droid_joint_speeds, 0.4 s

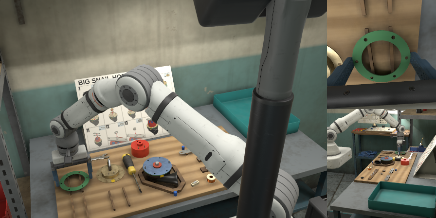R joints -39 55 75 0 50 39, 574 411 901, 0 0 -100, 1 100 0, 103. Torso joints 565. Base. Camera -400 420 1704, 82 -29 -50, -34 -94 -1

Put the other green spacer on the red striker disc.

[0.06, -0.29, 0.19, 0.00, 0.10, -0.06, 0.09, 0.000, 0.000, 0.000, 0.000]
